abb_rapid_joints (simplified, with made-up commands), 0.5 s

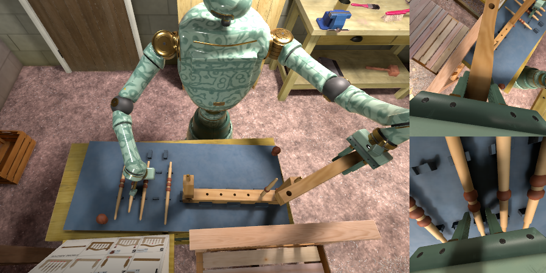R joints 51 44 -52 71 104 -117 62, 471 -371 39, -23 2 -97, -8 -100 0, 34. L joints 93 32 -36 48 132 -147 4, 611 328 413, 15 -39 -91, -93 -36 0, 37. Torso joints 367. Base. Camera 859 -162 1064, -50 7 -86, 7 100 4
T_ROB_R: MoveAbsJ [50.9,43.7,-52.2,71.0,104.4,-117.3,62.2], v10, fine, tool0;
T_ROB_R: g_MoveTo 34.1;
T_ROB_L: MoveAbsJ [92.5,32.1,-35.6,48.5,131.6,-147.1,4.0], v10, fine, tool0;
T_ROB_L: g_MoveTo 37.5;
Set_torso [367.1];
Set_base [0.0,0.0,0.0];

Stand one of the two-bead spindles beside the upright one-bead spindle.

T_ROB_R: MoveAbsJ [50.9,44.5,-52.0,72.5,104.8,-117.3,62.8], v20, fine, tool0;
T_ROB_R: g_MoveTo 0.2;
T_ROB_L: MoveAbsJ [92.6,32.2,-35.7,48.6,131.8,-147.2,4.2], v10, fine, tool0;
T_ROB_L: g_MoveTo 0.0;
